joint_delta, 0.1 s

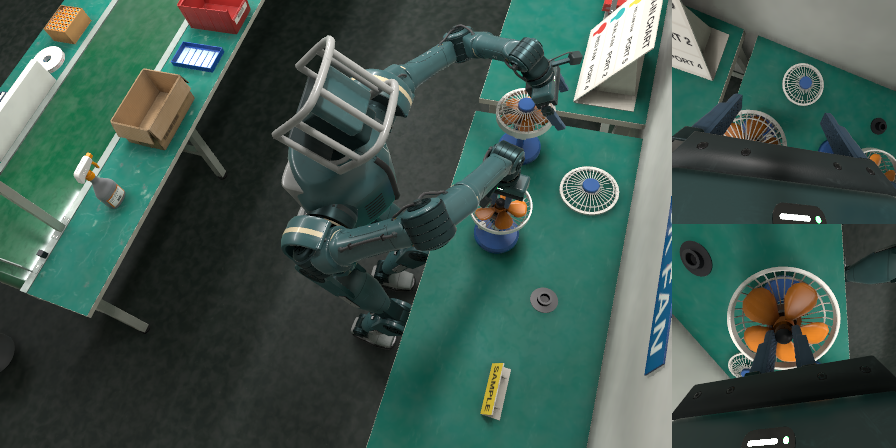R joints 126 -7 -122 86 -46 62 169, 402 87 201, 1 1 -100, -99 12 0, 23. L joints 58 61 -30 114 -116 102 41, 490 349 275, 50 6 -86, 11 -99 0, 110. Torso joints 385. Base. Camera 466 -595 1463, -32 36 -88, 92 34 -20

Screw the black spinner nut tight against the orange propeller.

R501501501499501502499515 L500500500500500500500500
